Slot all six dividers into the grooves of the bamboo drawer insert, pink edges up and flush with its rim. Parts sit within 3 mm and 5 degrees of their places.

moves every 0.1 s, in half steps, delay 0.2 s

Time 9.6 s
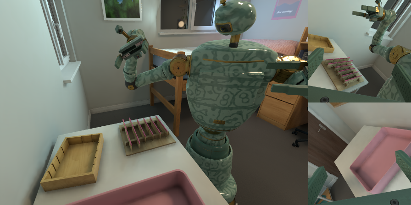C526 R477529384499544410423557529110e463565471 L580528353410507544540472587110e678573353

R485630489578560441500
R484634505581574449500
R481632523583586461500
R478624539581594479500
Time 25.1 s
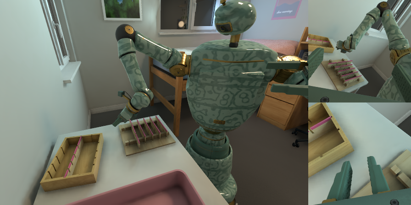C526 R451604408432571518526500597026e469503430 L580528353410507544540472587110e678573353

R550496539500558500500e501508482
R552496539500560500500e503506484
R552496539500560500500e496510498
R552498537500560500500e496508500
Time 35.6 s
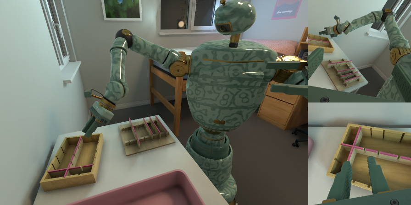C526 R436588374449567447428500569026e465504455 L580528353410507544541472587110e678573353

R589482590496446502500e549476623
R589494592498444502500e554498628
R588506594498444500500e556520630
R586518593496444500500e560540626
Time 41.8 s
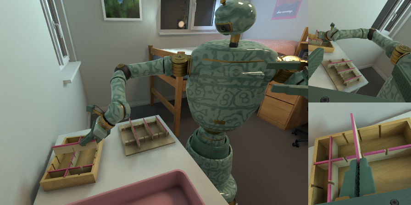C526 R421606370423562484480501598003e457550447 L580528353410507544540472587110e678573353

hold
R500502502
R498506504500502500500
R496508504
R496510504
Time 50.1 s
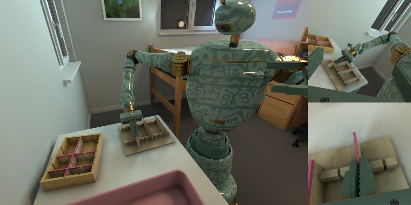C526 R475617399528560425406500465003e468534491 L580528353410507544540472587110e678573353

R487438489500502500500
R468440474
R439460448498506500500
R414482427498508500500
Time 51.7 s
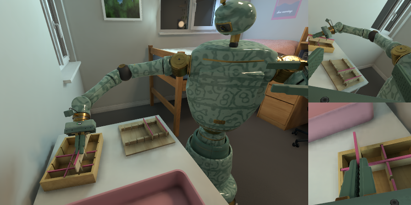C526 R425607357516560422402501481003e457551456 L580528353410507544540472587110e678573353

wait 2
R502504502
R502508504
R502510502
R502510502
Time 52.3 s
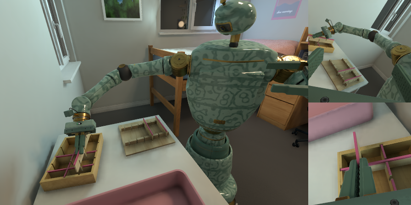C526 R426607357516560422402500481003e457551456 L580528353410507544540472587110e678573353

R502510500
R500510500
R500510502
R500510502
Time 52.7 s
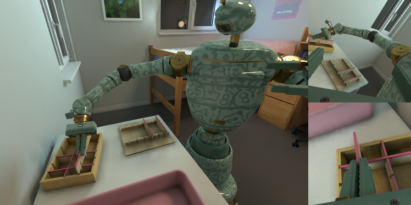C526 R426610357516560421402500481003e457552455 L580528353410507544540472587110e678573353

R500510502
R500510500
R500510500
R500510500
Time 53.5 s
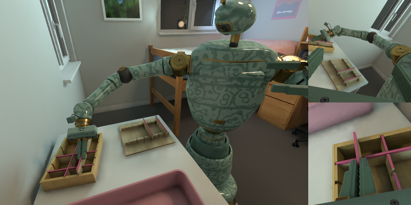C526 R426615357516560422402500481003e458555454 L580528353410507544540472587110e678573353

R500508500
R500510500
R500510500
R500510502
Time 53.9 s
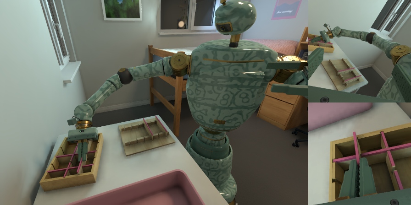C526 R426617357516560422402500481003e458556453 L580528353410507544540472587110e678573353

R500512502
R500512502
R500510500
R500510500
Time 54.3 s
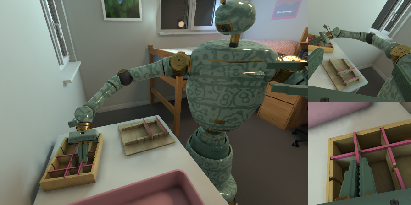C526 R426620357516560422402500481003e458558452 L580528353410507544540472587110e678573353

R500510500
R500512502
R498500500500500500500
R500500500
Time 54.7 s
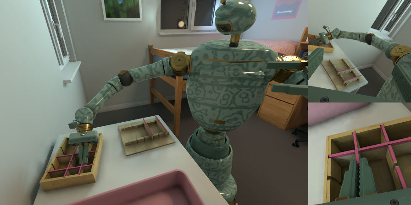C526 R426621357515560421402500481003e458559452 L580528353410507544540472587110e678573353

hold
hold
hold
hold
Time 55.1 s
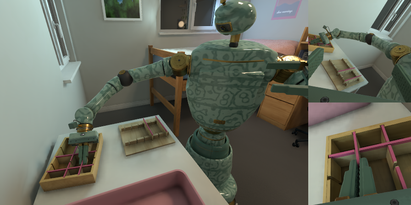C526 R426621357515560421402500481003e458558452 L580528353410507544540472587110e678573353

R500500502500500500523
R502500502
hold
hold
hold
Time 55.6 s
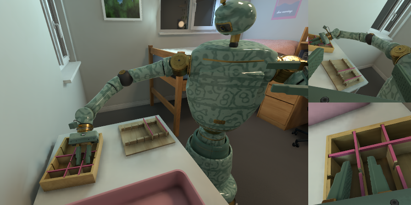C526 R426621357515560421402500481026e458558452 L580528353410507544540472587110e678573353

R500486500
R500466500
R509448509
R523440523500498500500
R543450547500496500500
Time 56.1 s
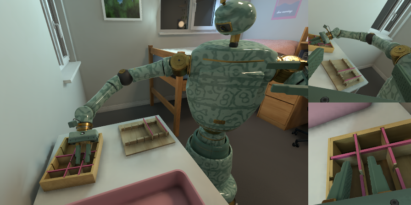C526 R426615357515560421402500481026e458554455 L580528353410507544540472587110e678573353

R568466570500494500500
R585480585500492498500
R589488590500492498500
R589492590500492500500e526434566
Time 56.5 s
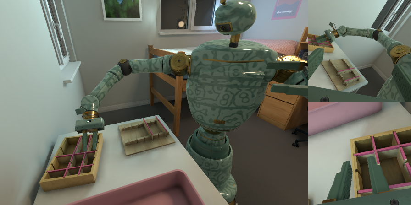C526 R439607371518560422403500478026e458537469 L580528353411507544541472587110e678573353

R589492590500492500500
R591490590500492498500
R589490590500492498500
R589492590500492500500
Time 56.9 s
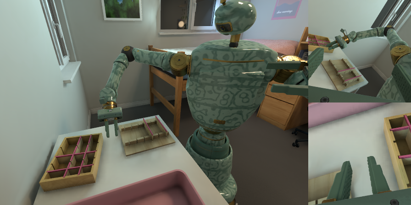C526 R456605387521560423404500474026e465525483 L580528353411507544541472587110e678573353

R589492588500492500500
R589494588500492498500
R589496588500492498500
R574504573500492500500
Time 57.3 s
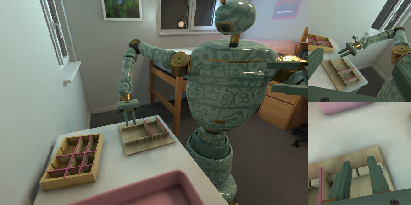C526 R477604408525560424405500469026e476518498 L580528353411507544541472587110e678573353

R551514549
R528516528
hold
hold
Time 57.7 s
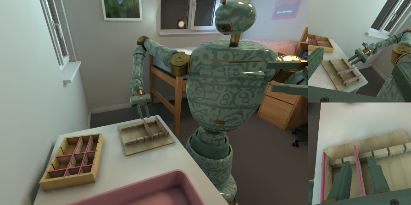C526 R488606420527560425406500466026e484517506 L580528353410507544540472587110e678573353

R500504500
R500524502500498500500
R498544502
R498554502500498500500
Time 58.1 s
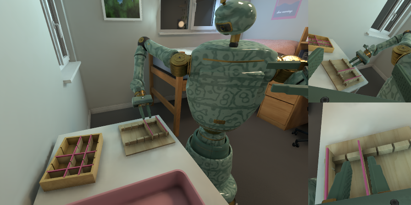C526 R489607420528560425406500465026e483519506 L580528353410507544540472587110e678573353

R498552502
R500542502
R500528500502500500500
R500514500
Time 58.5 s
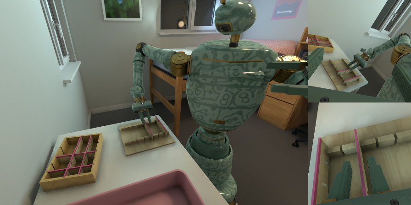C526 R488619420529560425407500464026e479528505 L580528353410507544540472587110e678573353

hold
hold
R502498502500500500474
hold
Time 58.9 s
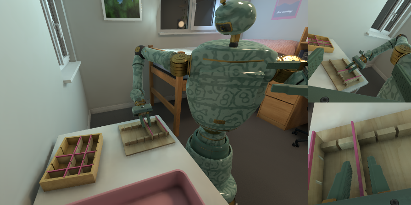C526 R488621420529561426407500464026e479530505 L580528353410507544540472587110e678573353

R500500500
hold
hold
hold
R500486500
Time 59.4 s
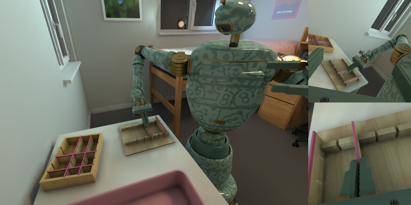C526 R488621421529561426407500464003e479530505 L580528353410507544540472587110e678573353

R500468500
R500452500
R498442500500502500500
R489438487500510500500
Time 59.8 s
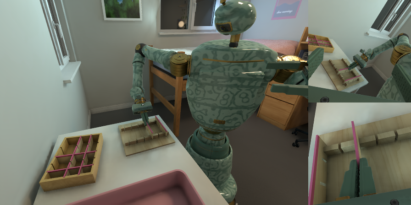C526 R488615420529561426407500464003e480524505 L580528353410507544540472587110e678573353

R472442472498520500500
R445460449498538500500
R422480431500552500500
R413494421500560500500
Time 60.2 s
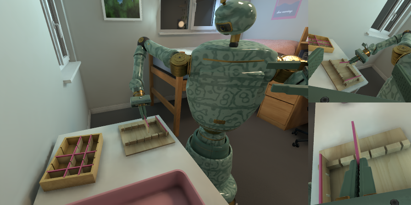C526 R482603414517561423402500479003e484518506 L580528353410507544540472587110e678573353

R411500422500562500500
R410500424500562502500e458588473
R410500424500562502500e451590455
R410502426502562500500
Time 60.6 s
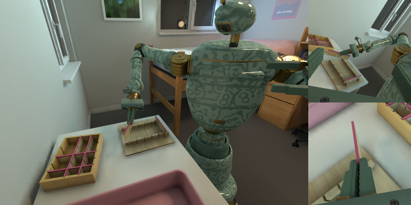C526 R461603396478561424404500528003e476531502 L580528353410507544540472587110e678573353

R410502426502562500500
R412500429500562502500
R412498429500562502500
R414500431502562502500
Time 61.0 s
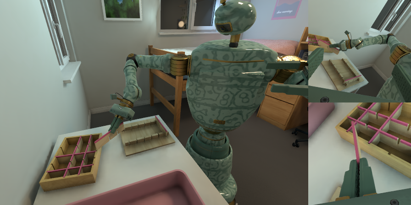C526 R444603382451561438422501563003e463542483 L580528353410507544540472587110e678573353

R414500429502562502500
R416504431502562502500
R422508435502560502500e499498350
R443514450500546502500
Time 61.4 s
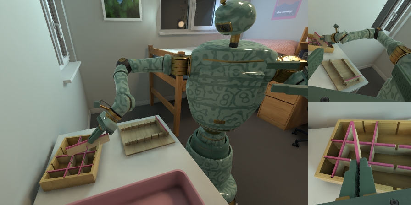C526 R424604365427561470462500593003e456544453 L580528353410507544540472587110e678573353

R464516466500530502500
R483512487
R494502496500504500500
hold
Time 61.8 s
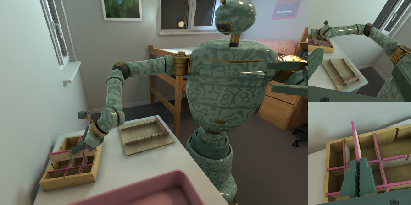C526 R417607359422561484480500598003e458544434 L580528353410507544540472587110e678573353

hold
R500500500
R498504500
R496506498
R496508498
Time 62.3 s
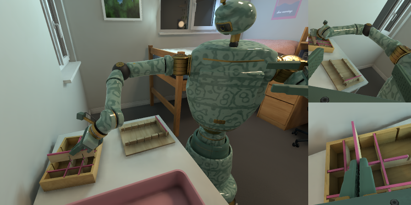C526 R417607359422561484481500598003e458544434 L580528353410507544540472587110e678573353

R498510500
R500510500
R500510500
R500510500
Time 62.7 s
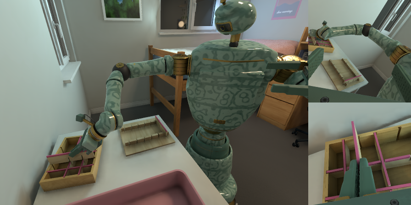C526 R416609359422561485481500598003e458545433 L580528353410507544540472587110e678573353

R500512500
R500514502500500498500
R498514500
R500510500
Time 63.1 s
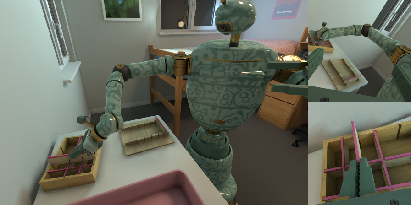C526 R416612359422561485481500598003e459546432 L580528353410507544540472587110e678573353

R500510502
R500510502
R502510500
R502510500
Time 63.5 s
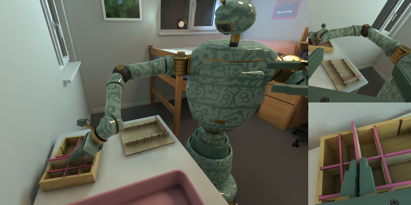C526 R416614359422561485481500598003e459547431 L580528353410507544540472587110e678573353

R500510500
R500510502
R500510502
R500510500
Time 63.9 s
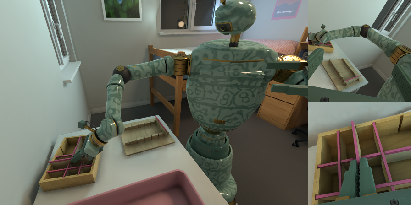C526 R416617359422561485481500598003e459548430 L580528353410507544540472587110e678573353

R500510500
R502512502
R500512502
R500510500
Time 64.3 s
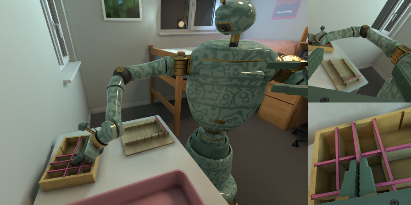C526 R416620359422561485481500598003e460549430 L580528353410507544540472587110e678573353

R500510500
R502514502
R502516502
R500502500
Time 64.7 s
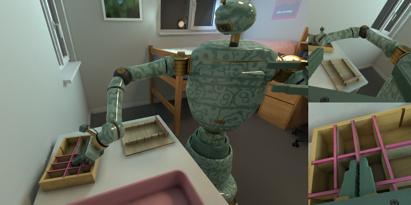C526 R416620359422560485481500598003e460550429 L580528353410507544540472587110e678573353

hold
hold
hold
hold
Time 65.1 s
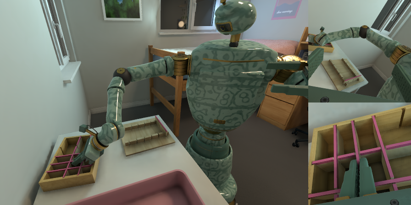C526 R416620359422560485481500598003e460550429 L580528353410507544540472587110e678573353

hold
R502502502500500498523
hold
hold
hold
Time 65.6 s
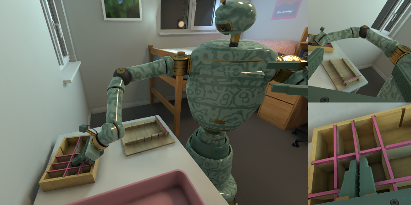C526 R416621359422561485481500598026e460550429 L580528353410507544540472587110e678573353

R500488500
R500468500
R506452506500502500500
R519442515500508500500
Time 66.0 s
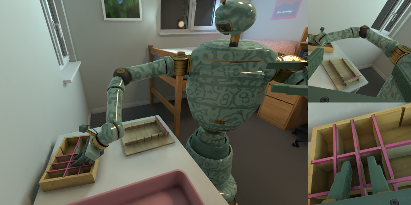C526 R416619359422561485481500598026e459549430 L580528353410507544540472587110e678573353

R540448533500520498500
R567464554500532498500
R588480569500540498500
R596490576502544496500e503492488
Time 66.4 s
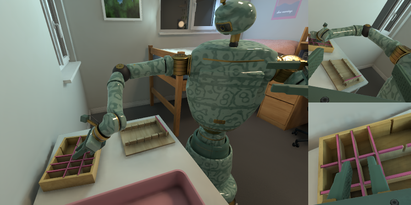C526 R422608364422562492491500600026e458546434 L580528353410507544540472587110e678573353

R597492578502546496500e503488482
R597494578500546496500e505484476
R600496576500546496500
R602494576500546496500
